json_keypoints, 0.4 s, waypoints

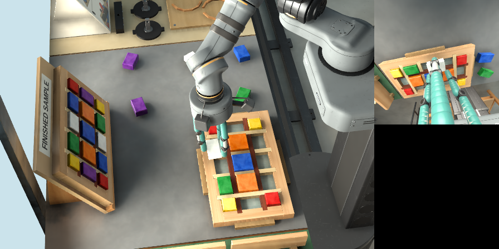R 437 172 79, -8 4 -100, 51 -86 -7, 48. Base. Camera 590 1051 1351, -5 -60 -80, -99 12 -2
{"arm": {"points": [446.4, 168.2, 198.1, 419.8, 201.7, 80.9, 454.8, 143.3, 76.1]}, "base": [0.0, 0.0, 0.000]}

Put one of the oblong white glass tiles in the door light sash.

{"arm": {"points": [431.4, 194.9, 187.7, 405.2, 228.0, 71.0, 436.3, 173.9, 65.5]}, "base": [0.0, 0.1, 0.000]}
